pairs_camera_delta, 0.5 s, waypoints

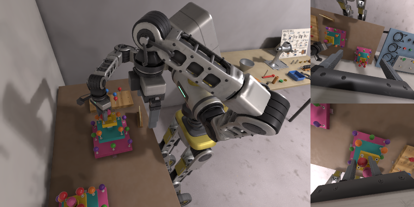R -264 65 899, -8 75 66, -72 -50 49, 36. L -24 8 490, -9 70 71, 29 70 -65, 110. Base. Camera 962, 9 -70 -71

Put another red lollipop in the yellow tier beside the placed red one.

R: position x=-8 y=-58 z=-13 rotation rx=-0.1 ry=+4.5 rz=+3.8 | L: position x=+0 y=+0 z=+0 | base forward=+0 left=+0 turn_left=+0.0
